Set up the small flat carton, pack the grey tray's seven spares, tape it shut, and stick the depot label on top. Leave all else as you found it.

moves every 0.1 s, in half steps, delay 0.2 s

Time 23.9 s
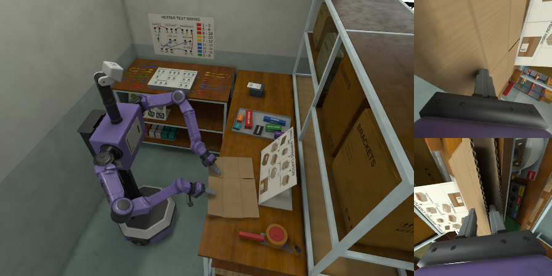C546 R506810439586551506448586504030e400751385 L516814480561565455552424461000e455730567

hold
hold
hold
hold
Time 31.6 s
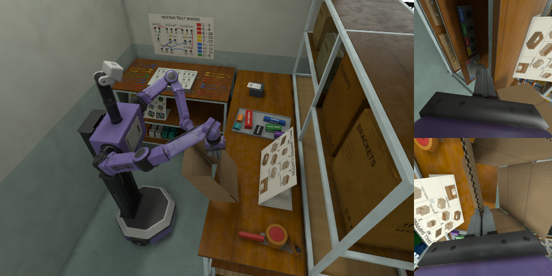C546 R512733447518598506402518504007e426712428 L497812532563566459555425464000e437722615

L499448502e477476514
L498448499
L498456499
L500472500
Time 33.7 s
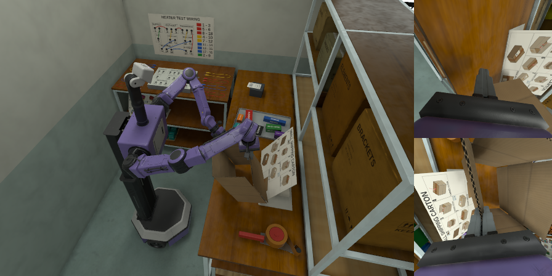C546 R552734445517598507401517502007e466712424 L535802530564566461556425465000e468717613

hold
hold
hold
hold
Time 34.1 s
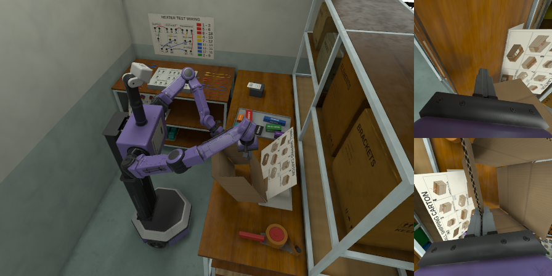C546 R550733445518598507402518502007e466712424 L533801530564566461556425466000e467717613

hold
hold
hold
hold
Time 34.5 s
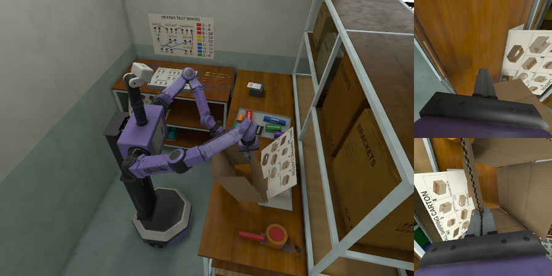C546 R550733445517598507402517502007e466712424 L533802530564566461556425466000e467717613

R500500500
hold
R496498505501500503500 B500500500
R488498519501502507500
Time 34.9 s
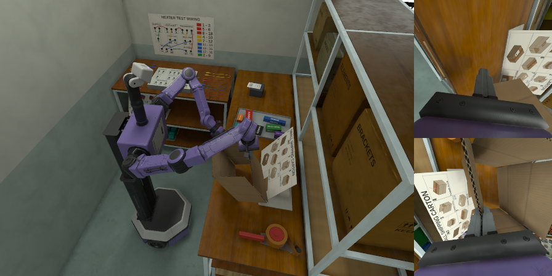C546 R551733446517598507402517502007e466712424 L534802530564566461556425466000e467717613

R476498540501506513500
R457498573501512522500
R444498594502514529500
R439498600504514532500
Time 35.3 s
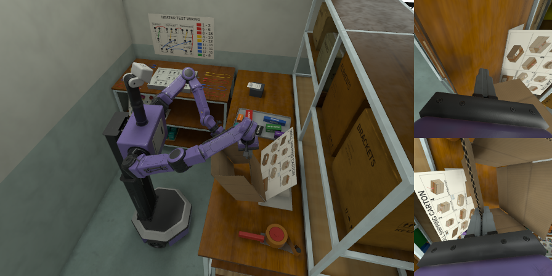C546 R549733447515599507401514503007e466712426 L533802530564566461556425466000e467717613

R449506587502512529500
R472526555
R495546526500504509500
R520554504500502500500
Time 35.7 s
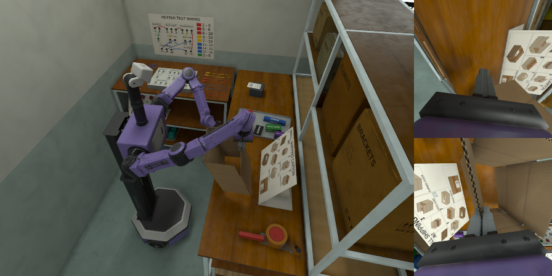C546 R541733462500600508401499510007e467710434 L533802530564566461556425466000e467717613

R540552493500500491500
R558546492499500482500
R569544493496500474500e512532498
R573548492495500467500e511530481
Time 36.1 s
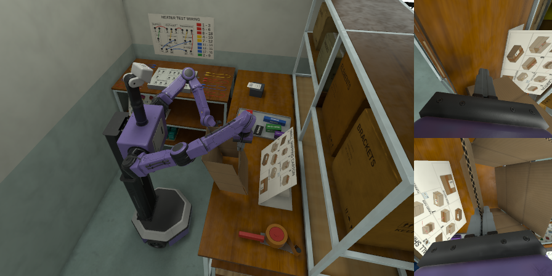C546 R542740464497600508401496512007e468713435 L533802530564566461556425466000e467717613

R573552492496500463500
R568552490498500464500
R556548492498500471500
R542538494499500478500
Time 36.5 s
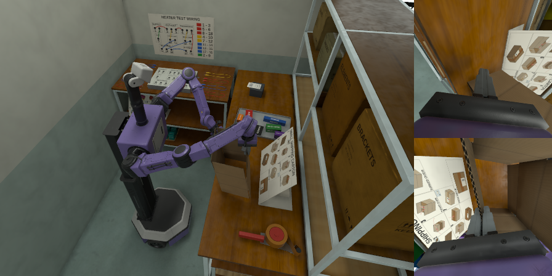C546 R552747464512599505401511512007e470717434 L533802530564566461556425466000e467717613

R529526498
R516516498500500491500
R509508500
hold
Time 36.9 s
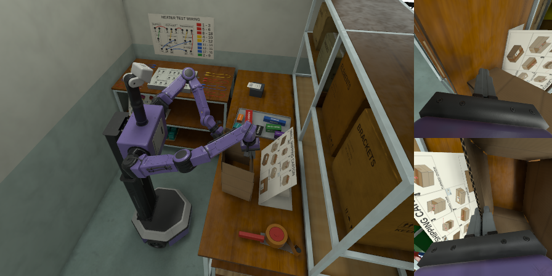C546 R560754462524597504404524512007e471720430 L533802530564566461556425466000e467717613

hold
hold
R500500500500500500500
R500500500
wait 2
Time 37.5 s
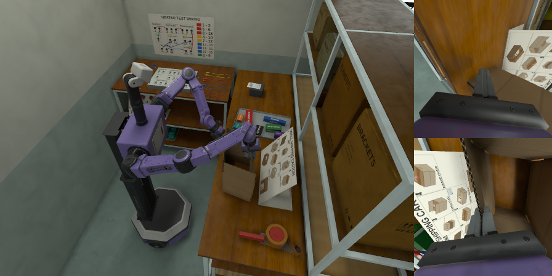C546 R561754462526596504404525512007e471720430 L533802530564566461556425466000e467717613

R500500500500500500540
R502502501500500500540
R502502501501500498540
R502502501501500498510
R498498499
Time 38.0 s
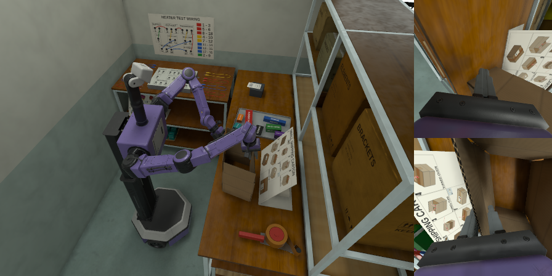C546 R561754462526597504404525512040e471720430 L533802530564566461556425466000e467717613

R494486498 L503498499
R490468498 L504498500500498500500
R484440497 L509496500500496500500
R477416497501500498500 L512494498500494500500
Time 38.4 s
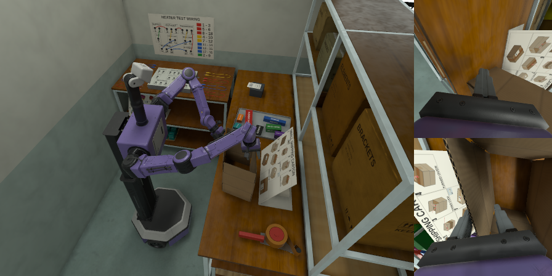C546 R561754462526596504404526512050e470720430 L534802530564566461556425466000e467717613

R475404498500500491500 L516490498500494500500
R476404496501500483500 L518490499500494500500
R481416494500500470500e465466435 L518488499500494500500
R482426490502500460500 L519490497500494500500
